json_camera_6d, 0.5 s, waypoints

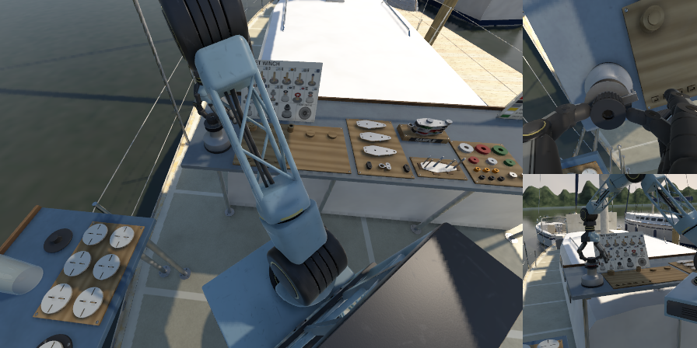R -222 -256 972, 1 61 79, 89 36 -29, 53, tips 0 -42 165, 30 97 176, 0 35 161, -30 95 176. Base. Camera 770, 0 -61 -79
{"arm": {"position": [-0.222, -0.256, 0.972], "rotation": [0.463, -0.704, 0.538, 0.886, 0.362, -0.289], "gripper": 0.053, "thumb": [0.000, -0.042, 0.165], "index": [0.030, 0.097, 0.176], "middle": [0.000, 0.035, 0.161], "ring": [-0.030, 0.095, 0.176]}, "base": [0.000, 0.000, 0.000]}

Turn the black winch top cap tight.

{"arm": {"position": [-0.221, -0.257, 0.971], "rotation": [-0.431, -0.717, 0.548, 0.902, -0.348, 0.254], "gripper": 0.061, "thumb": [0.000, -0.044, 0.167], "index": [0.030, 0.119, 0.161], "middle": [0.000, 0.040, 0.169], "ring": [-0.030, 0.122, 0.160]}, "base": [0.000, 0.000, 0.000]}
